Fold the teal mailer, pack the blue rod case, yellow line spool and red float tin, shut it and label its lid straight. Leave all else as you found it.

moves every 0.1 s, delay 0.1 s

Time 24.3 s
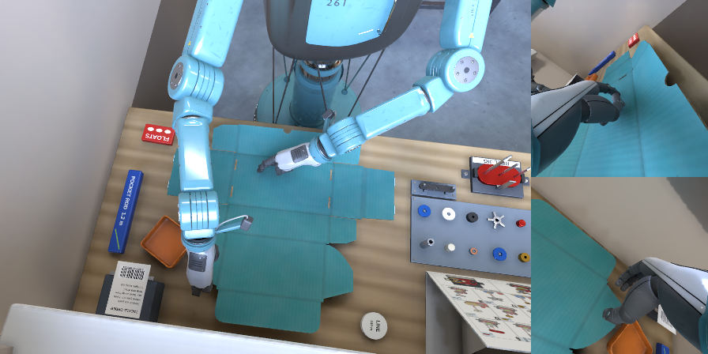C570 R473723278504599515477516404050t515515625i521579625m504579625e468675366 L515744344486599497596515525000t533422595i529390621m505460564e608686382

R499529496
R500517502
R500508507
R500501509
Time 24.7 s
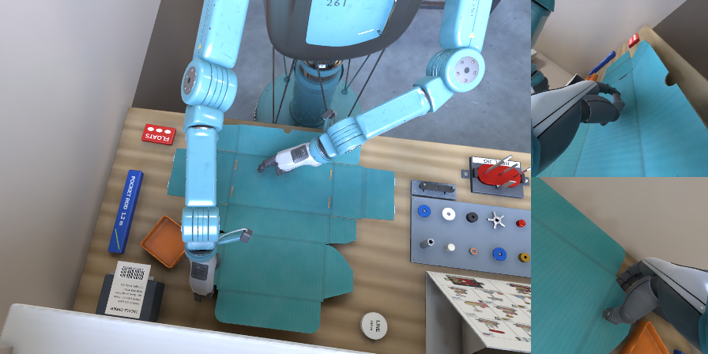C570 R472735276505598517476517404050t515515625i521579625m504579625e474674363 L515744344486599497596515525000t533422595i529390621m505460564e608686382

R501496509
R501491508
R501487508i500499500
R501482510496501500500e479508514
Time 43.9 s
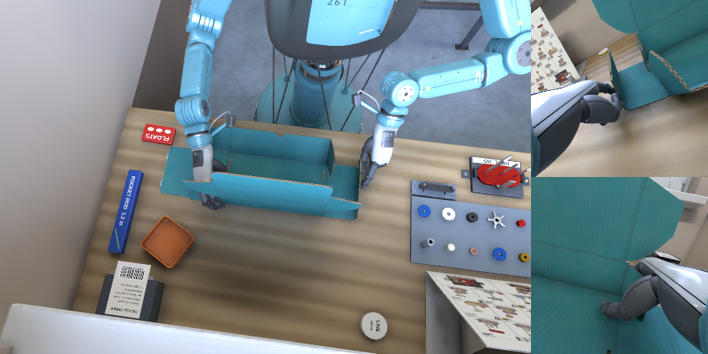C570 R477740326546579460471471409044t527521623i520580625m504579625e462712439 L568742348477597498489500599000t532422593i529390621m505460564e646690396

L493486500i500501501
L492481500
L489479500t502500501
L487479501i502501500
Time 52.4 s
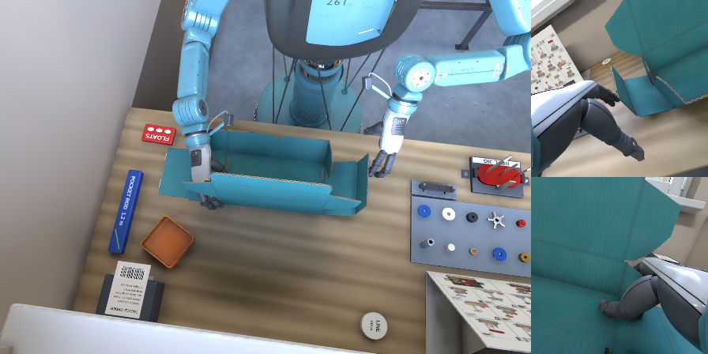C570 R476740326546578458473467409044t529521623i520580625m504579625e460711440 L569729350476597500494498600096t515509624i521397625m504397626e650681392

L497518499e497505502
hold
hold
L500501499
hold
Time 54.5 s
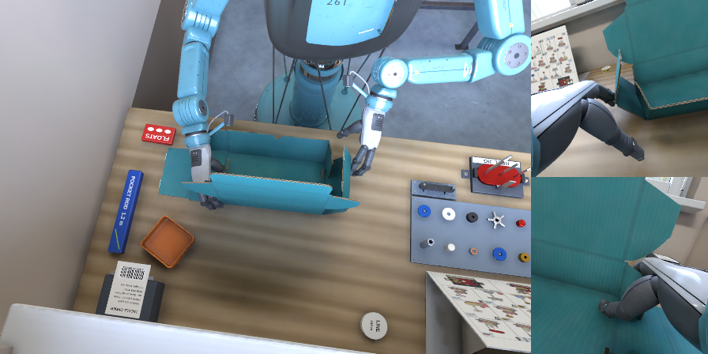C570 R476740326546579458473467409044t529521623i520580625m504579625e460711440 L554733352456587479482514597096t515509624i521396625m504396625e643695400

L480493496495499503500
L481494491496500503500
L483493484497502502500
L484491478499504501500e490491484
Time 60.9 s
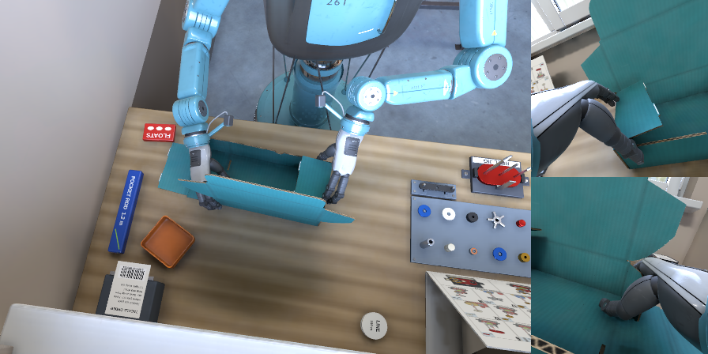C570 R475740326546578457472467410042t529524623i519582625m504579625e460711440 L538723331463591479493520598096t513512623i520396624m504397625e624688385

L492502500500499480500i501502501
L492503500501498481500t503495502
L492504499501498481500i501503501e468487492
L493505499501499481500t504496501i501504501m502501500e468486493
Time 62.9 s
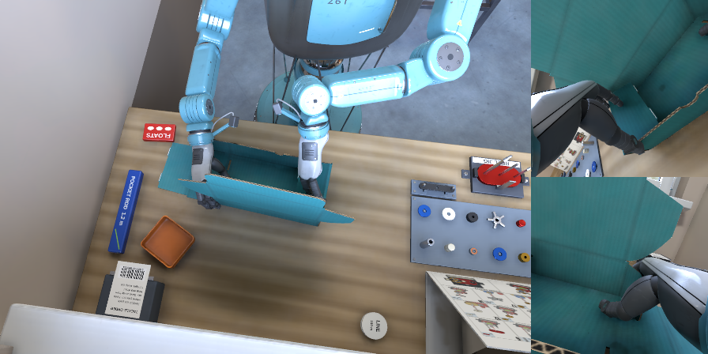C570 R475740326541579454464467413043t529522623i520581625m504579625e468714440 L533722332530595500516495599086t519503625i522412628m488393622e592673377

L498519501525515501500t497505499i499487497m523509504e500489495
L501520502525517502500t497506499m524509505e503494496
R498503497501500500500 L497504498498498500500m526509506e499504502
Lm527508506
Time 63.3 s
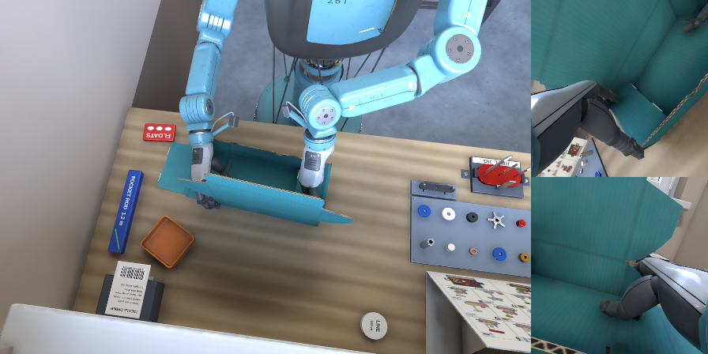C570 R475740326541579453464467413043t528522623i520581625m504579625e469714441 L534719329532594510527481594095t515509624i521398625m491399622e593665374

Lm523506503
Lm511503501
Lm508501500
L502504500m506500500
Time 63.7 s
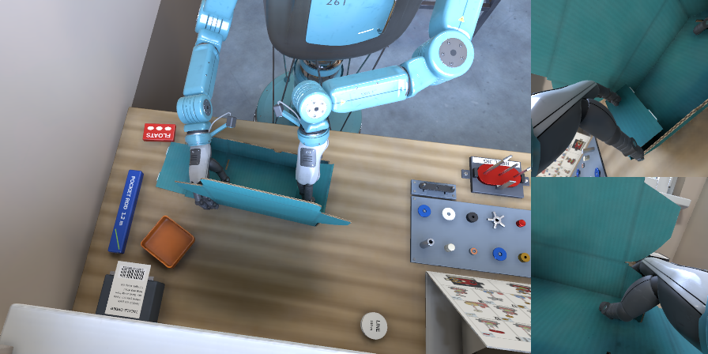C570 R474739325542578454463469413045t526520624i520580625m504579625e468714440 L532720330532595504521489597094t515509624i524398625m513402627e591667375

Li497499500m505499499
R502506499 L503502501502500501500t500503499i497496499m504495499
R502508500498500503500 L505495502501499503500m503493499
R502510501497500504500 L510490504500497506500i498497499m497493499e522494493
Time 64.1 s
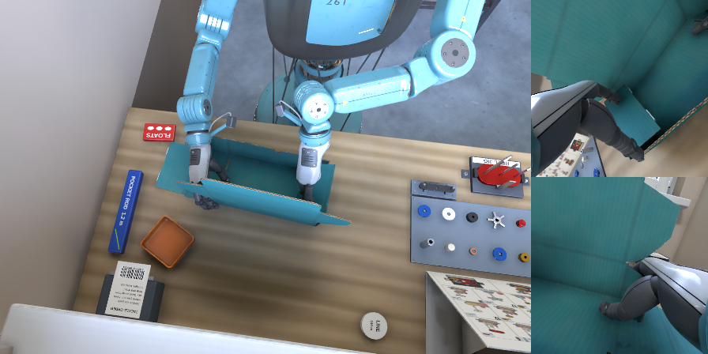C570 R474739325542578454462468413045t526519624i520580625m504579625e468714440 L533720330530595506522487597096t515511623i525396625m514399626e592667375

R502511501497501504500 L519489508498496512500m493496499e540496491
R503512501498501504500 L526493510497495515500i498500500m493498499e552505495
R503512500 L527499510497495514500i498501500
L523503509498496511500m496499500
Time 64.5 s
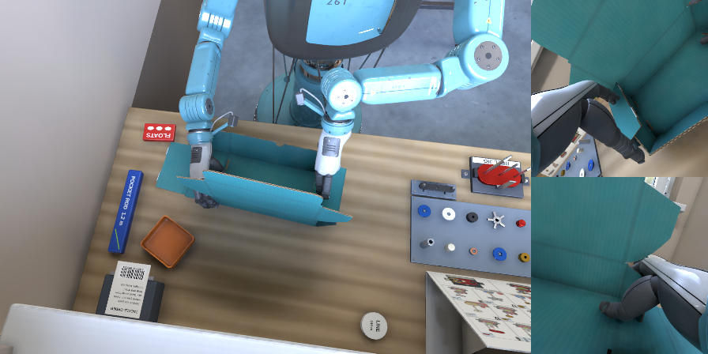C570 R474739326540577450462465415044t527521623i520580625m504579625e469714442 L540716334513599503517495598096t515512623i523394624m507394625e607667372

L521504508498496510500i499500500
L521506508498496510500m498500500
L521509506498496510500
L520512505498497510500
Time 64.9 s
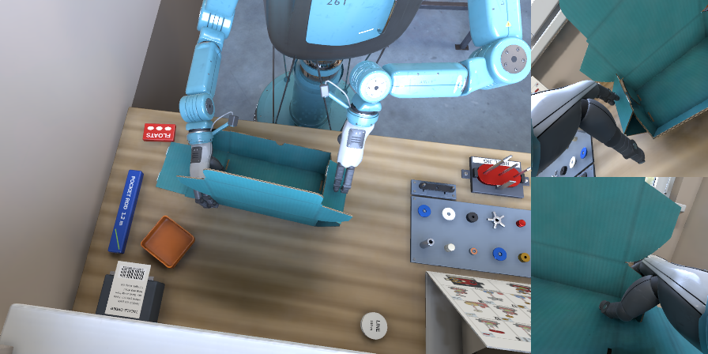C570 R474739326540577450462464415044t527521623i520580625m504579625e469714442 L549717338498600499512501599096t515512623i521394624m504393625e623673376

L519513505498497511500
L518513504498496511500
L515513503497496510500
L511514501497496510500
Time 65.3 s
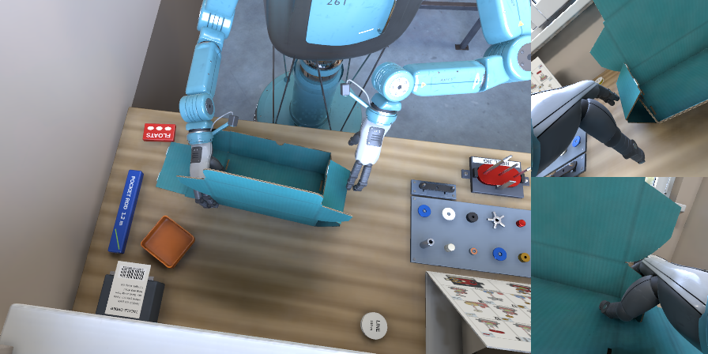C570 R474739326540577450462464415044t527521623i520580625m504579625e469714442 L556722340483598495506506600096t515512623i521394624m504394625e636679383

L510515501498496510500
L509514500498496511500
L505512500497497511500
L502511500497497510500
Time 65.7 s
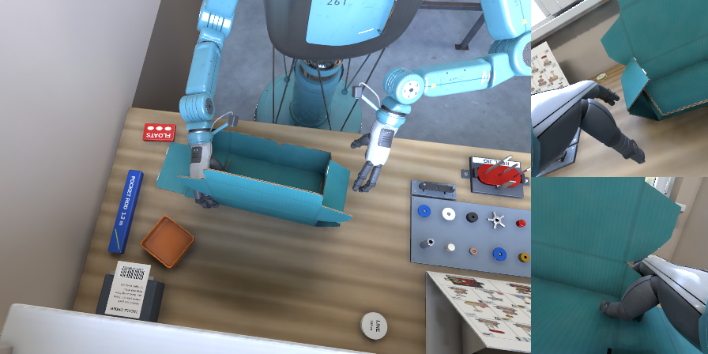C570 R474739326540577450462464415044t527521623i520580625m504579625e469714442 L559727340468594490500510599096t515512623i521394624m504394625e644685391

L501510499497496510500
L501509499498497509500
hold
hold
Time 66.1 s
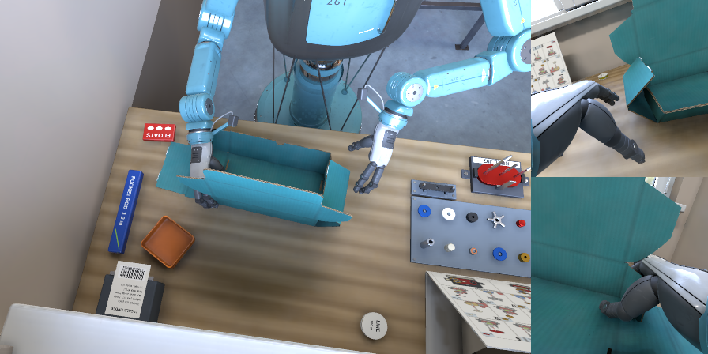C570 R474739326540577450462464415044t527521623i520580625m504579625e469714442 L560731340457589485494514599096t515512623i521394624m504394625e648690397

hold
L492499500498496500500
L483497501495494501500
L478494503494494503500
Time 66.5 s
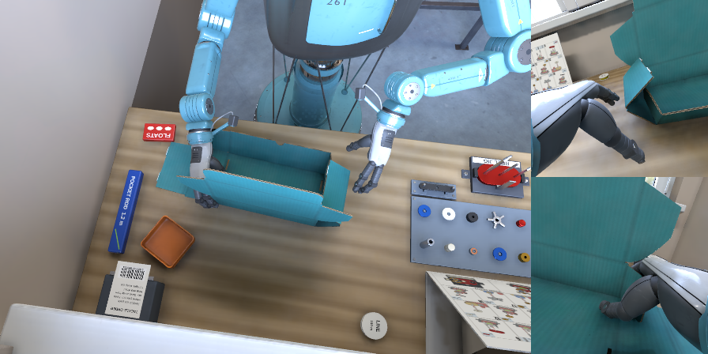C570 R474739326540577450462464415044t527521623i520580625m504579625e469714442 L557730341457588482491516598096t515512623i521394624m504394625e647691398

L478491502494496505500
L476491495495498506500
L475492488496500505500e480502492
L477494482498502502500
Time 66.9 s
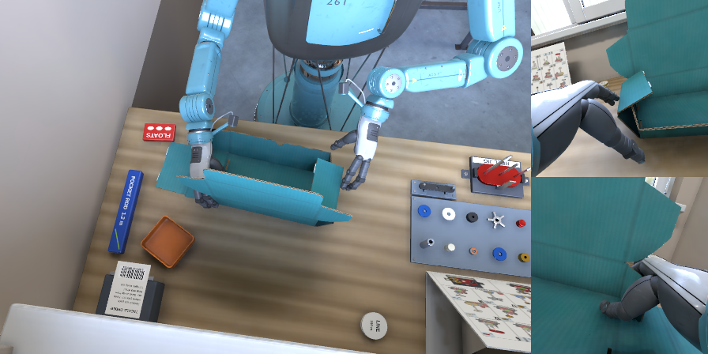C570 R474739326540577450462464415044t527521623i520580625m504579625e469714442 L548726340452583473485523596096t515512623i521394624m504394625e638697399

L480496481499504501500
L483498482501505500500
L485499484502505499500
L485498487504503493500i500501500
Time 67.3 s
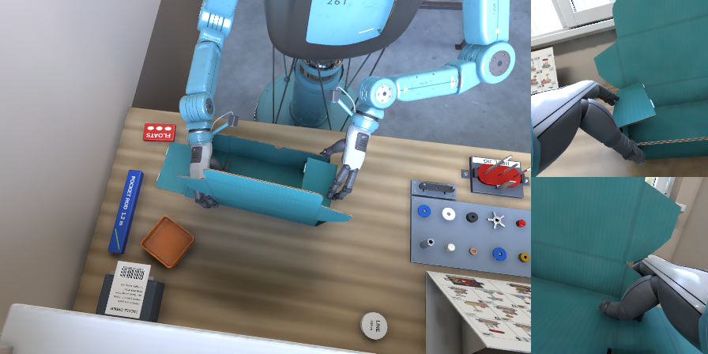C570 R474739326540577450462464415043t527521623i520580625m504579625e469714442 L540724333450583475490523597096t514513623i521394624m504394625e632695393

L486497491506500486500
L488498495504498482500t502498501e470483478
L490500497501498481500e471484482
L492501498500499480500t502497501
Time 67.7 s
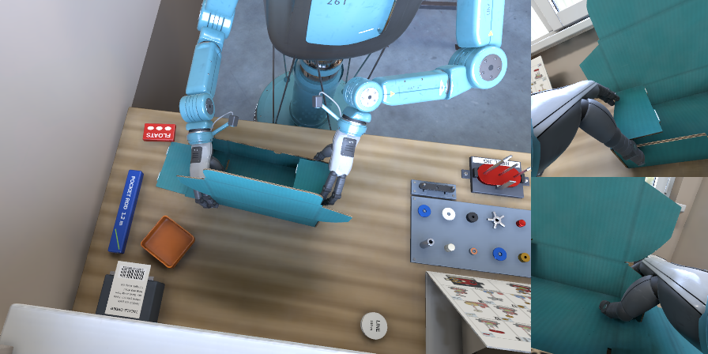C570 R474739326540577450462464415043t527521623i520580625m504579625e469714442 L536723330463591479493520598096t514514622i521395624m504394625e622689386

L493501499500499480500t502497501
L493502500500498480500m501500500
L493503500500498481500
L494504499501499481500i500501500m502500500
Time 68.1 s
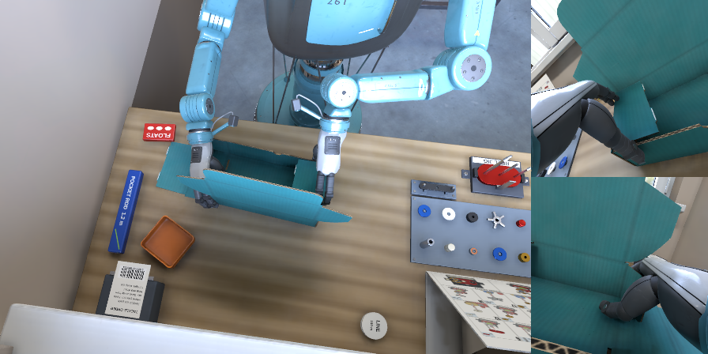C570 R474739326540577450462464415043t527521623i520580625m504579625e469714442 L534723330490597478497522598096t515513623i521394624m503393625e610684381

L494504499501499481500t502497501
L494505499501499480500
L494505499501499482500i500504501m503501500
L496504499501500488500i500505502e480491500
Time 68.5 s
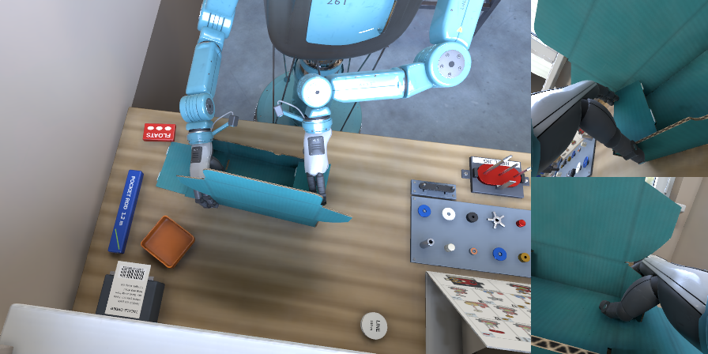C570 R474739326540577450462464415043t527521623i520580625m504579625e469714442 L534724330517596479500522598096t515513623i521394623m503393625e597680380

Lt503497501i500507502
Li501508502
Li501508502
Li500508502m504502501
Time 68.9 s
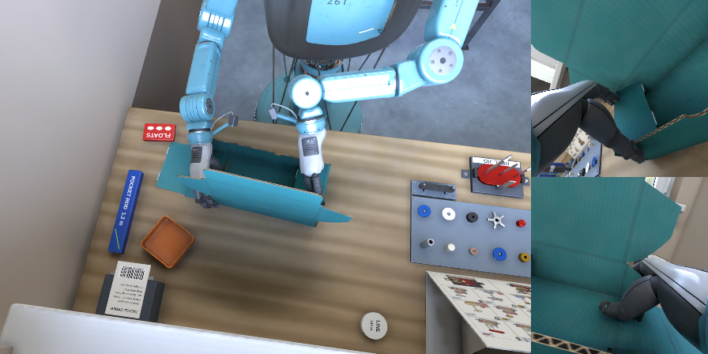C570 R474739326540577450462464415043t527521623i520580625m504579625e469714442 L533724330528594479502521598096t515512623i521398625m503393625e592678380

Li500508502
Lt503497501i500508502
Lt503496501i500508502
hold
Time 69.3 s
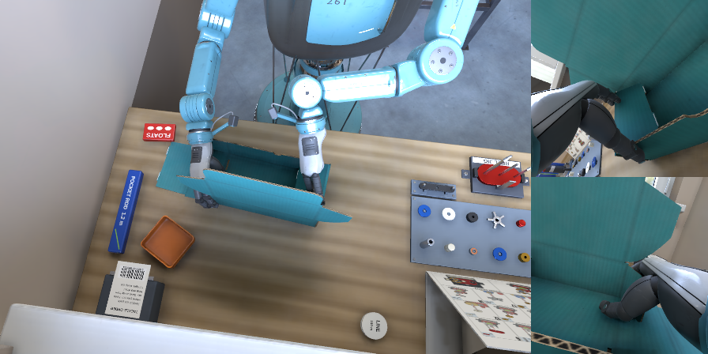C570 R474739326540577450462464415043t527521623i520580625m504579625e469714442 L533724330527594479502522598096t515512623i522401626m504393625e592678380

Li499508501m504502500
Lt502495500i499507501
Lt502496500
hold
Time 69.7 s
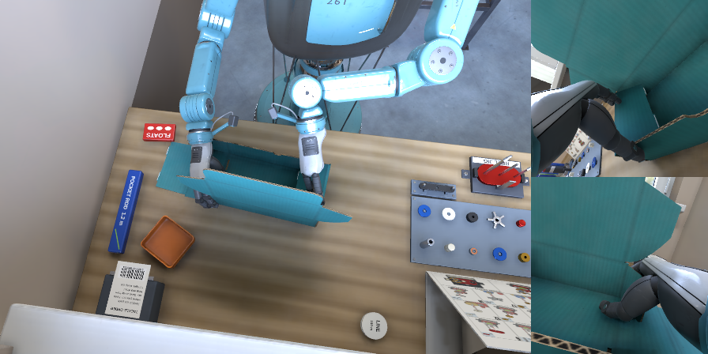C570 R474739326540577450462464415043t527521623i520580625m504579625e469714442 L533724330527594478502522598096t516511623i522403626m504393625e592678380

hold
Li498506501
hold
hold
Lm505503501
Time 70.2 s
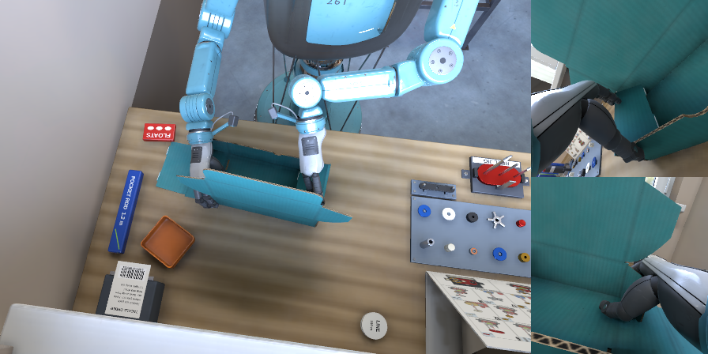C570 R474739326540577450462464415043t527521623i520580625m504579625e469714442 L533724330528594478502522597096t516510622i521403626m504393625e592678380

Li498507502
hold
Li498505500
Li499502500
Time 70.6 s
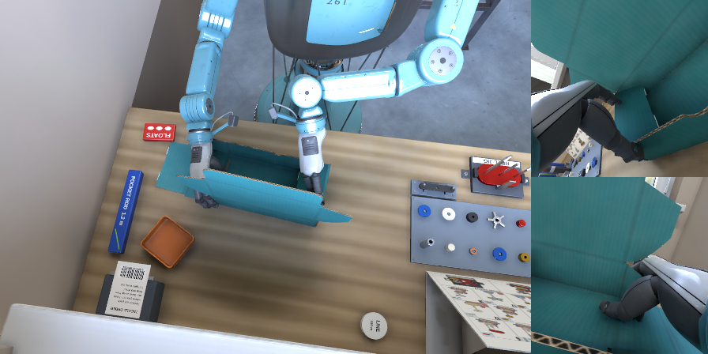C570 R474739326540577450462464415043t527521623i520580625m504579625e469714442 L533724330528594478502522597096t516510622i521405627m504393625e592678380

Li499499499m505504500
Li499495498
Li500493498
Li500491497
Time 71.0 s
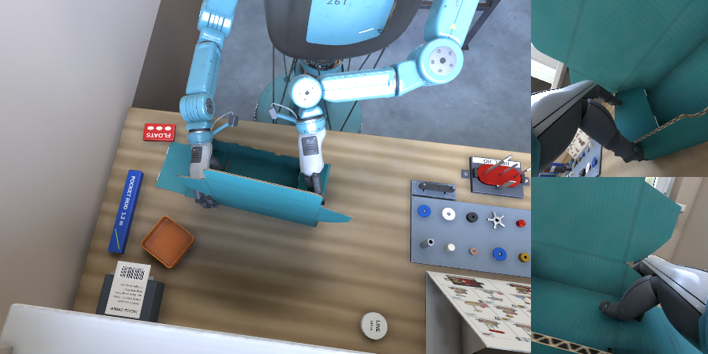C570 R474739326540577450462464415043t527521623i520580625m504579625e469714442 L533724330528594478502522597096t516510622i520406628m504393625e592678380

Lt501497501i500490497
Li500488496m505505501
Li500488496
Li500489496
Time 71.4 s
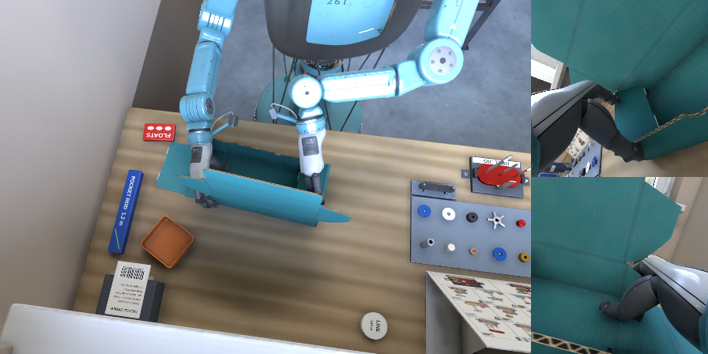C570 R474739326540577450462464415043t527521623i520580625m504579625e469714442 L533724330528594478501522598096t516511622i520399626m504393625e592678380

Li500491496m504506501
L498504499
Li501495498
Li501496498
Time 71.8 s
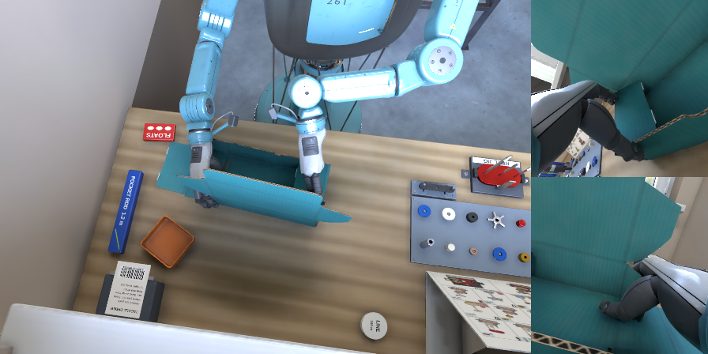C570 R474739326540577450462464415043t527521623i520580625m504579625e469714442 L533724330528594478501522598096t516511623i520393624m504393625e592678380

Li501499499
Lt500497500i500502500m504507501
hold
Li501500500
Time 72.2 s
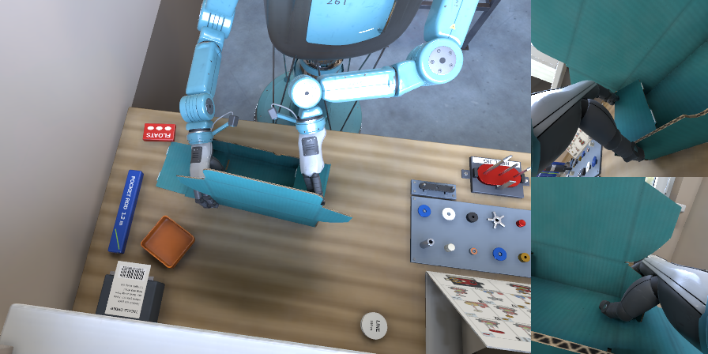C570 R474739326540577450462464415043t527521623i520580625m504579625e469714442 L533724330528594478501522597096t516511622i521394624m504393625e592678380

Li500499500m504507502
hold
Lm503507502
hold
